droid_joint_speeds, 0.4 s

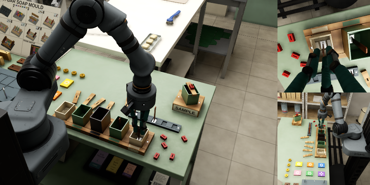R joints -22 86 32 116 -10 38 -105, 349 -246 71, 0 0 -100, -52 86 0, 18. Torso joints 792. Base. Camera -326 -527 847, 71 31 -63, 42 -91 3

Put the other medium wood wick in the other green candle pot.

[0.10, -0.24, -0.22, -0.18, -0.13, 0.48, 0.01, 0.84, 0.000, 0.000, 0.000, 0.000]
